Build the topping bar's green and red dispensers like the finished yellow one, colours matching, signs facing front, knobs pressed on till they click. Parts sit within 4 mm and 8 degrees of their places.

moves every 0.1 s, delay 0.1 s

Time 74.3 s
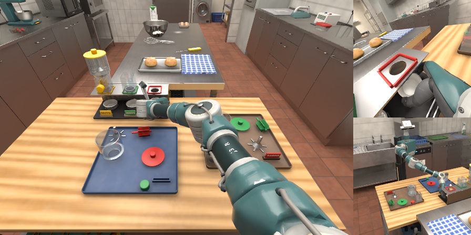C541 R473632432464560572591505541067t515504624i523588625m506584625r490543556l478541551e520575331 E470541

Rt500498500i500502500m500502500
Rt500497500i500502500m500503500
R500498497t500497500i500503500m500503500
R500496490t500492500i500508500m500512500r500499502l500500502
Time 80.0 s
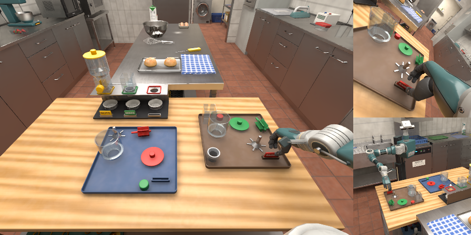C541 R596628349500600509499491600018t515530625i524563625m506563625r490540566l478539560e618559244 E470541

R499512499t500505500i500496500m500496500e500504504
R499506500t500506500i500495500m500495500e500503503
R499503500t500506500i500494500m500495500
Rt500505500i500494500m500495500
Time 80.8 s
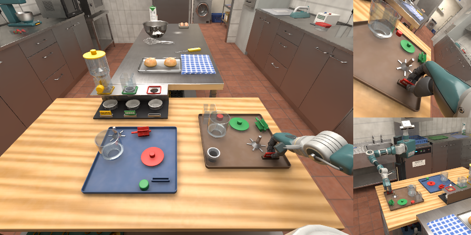C541 R596633350500600509499491600003t515538625i524555626m506555626r490540566l478539560e618561246 E470541

Rt500508497i499497498m500499498r500500497l501500497
Rt500510497i499496498m500498498
Rt501508498r500500497
Rr500500497l500500498
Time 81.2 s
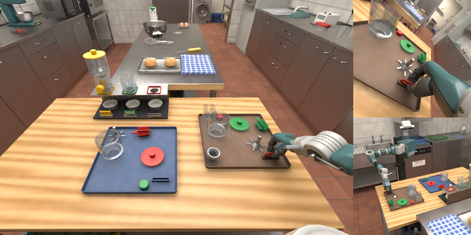C541 R596633349500600509500491600002t515538624i524554626m507555626r490540564l479539558e618561246 E470541

hold
R498497500
R498489500r500501498l500501498
R495481499
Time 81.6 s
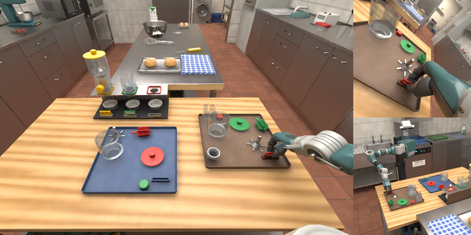C541 R595633350500600509500491600001t515538625i524554626m507555626r490540561l479539556e618561246 E470541

R484478499
R470479499e500502504
R456480499e500506510
R448481498e500507516
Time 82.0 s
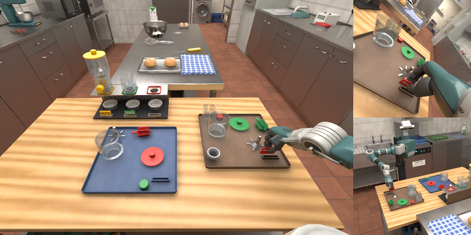C541 R587624349500600509500491600001t515538625i524554626m507555626r490541560l479540554e618559245 E470541

R444483499e500506524
R444485500e499503532
R443487503e497502541
R443490506
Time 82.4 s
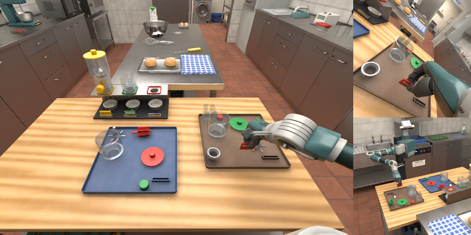C541 R565617349500600509500491600001t515538625i524554626m507555626r490541560l479540554e618562255 E470541

R443493509
R443497513
R444501517
R446504521
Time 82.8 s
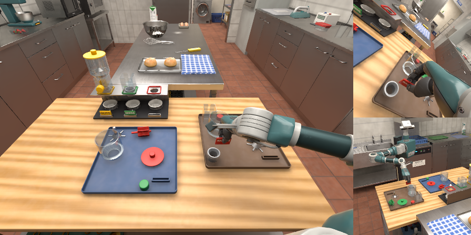C541 R541615354500600509500491600001t515538625i524554626m507555626r490541560l479540554e613560278 E470541

R449506524
R450507527
R452507530
R453506531
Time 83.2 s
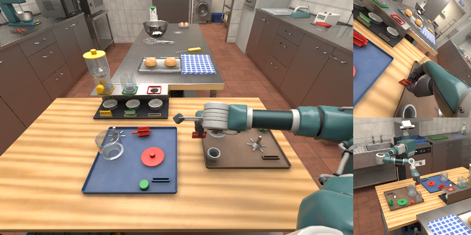C541 R520618365500600509500491600001t515538625i524554626m507555626r490541560l479540554e599556303 E470541

R455505534500501500500
R457504536e452492534
R458504538m499496498e453492530
R459502539e454497525
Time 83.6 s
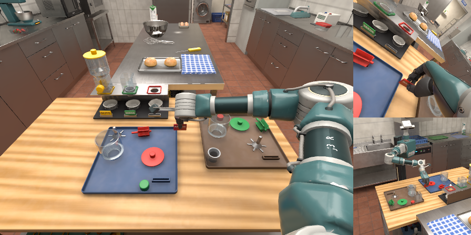C541 R502620380501600508501492600001t515538625i524554626m507555626r490541560l479540554e580555320 E470541

R461503539e452502522
R462502540e453503518
R465502538e453505515
R468503534e456506511
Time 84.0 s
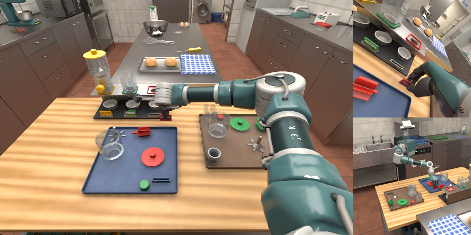C541 R485622397501600508501492600001t515538625i524554626m506555626r490541560l479540554e560554330 E470541

R473504530
R477504526
R483506520
R488506514
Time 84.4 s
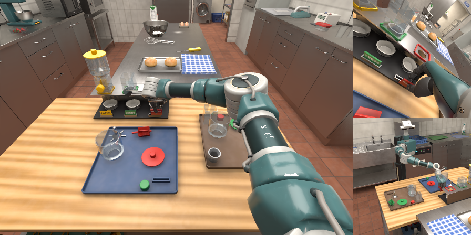C541 R474624409500600508501492600001t515538625i524554626m506555626r490541560l479540554e543557333 E470541

R495504507
hold
hold
hold
